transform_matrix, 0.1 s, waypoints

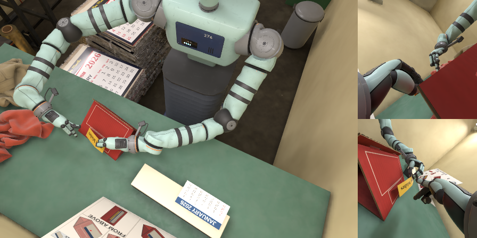R 586 -312 65, 12 40 -91, 25 87 42, 0, tips 41 74 76, 12 54 108, 5 37 63. L 585 -188 77, 20 -75 -63, -51 47 -73, 0, tips 12 -27 105, 17 -38 100, 5 -36 98. Base. Camera 749 175 904, -41 -15 -90, -40 92 2
right matrix: -0.962 0.248 0.115 0.586 0.274 0.872 0.405 -0.312 0.000 0.421 -0.907 0.065; gripper: 0.000; thumb: 0.041 0.074 0.076; index: 0.012 0.054 0.108; middle: 0.005 0.037 0.063
left matrix: -0.838 -0.505 0.204 0.585 -0.464 0.466 -0.753 -0.188 0.286 -0.726 -0.625 0.077; gripper: 0.000; thumb: 0.012 -0.027 0.105; index: 0.017 -0.038 0.100; middle: 0.005 -0.036 0.098
base: 0.000 0.000 0.000

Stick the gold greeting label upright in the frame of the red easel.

right matrix: -0.949 0.294 0.114 0.584 0.315 0.862 0.397 -0.310 0.018 0.412 -0.911 0.061; thumb: 0.026 0.036 0.066; index: 0.009 0.048 0.106
left matrix: -0.838 -0.506 0.204 0.585 -0.464 0.466 -0.753 -0.189 0.286 -0.726 -0.625 0.073; thumb: 0.012 -0.032 0.104; index: 0.017 -0.037 0.099; middle: 0.005 -0.035 0.097
base: 0.001 0.001 0.000
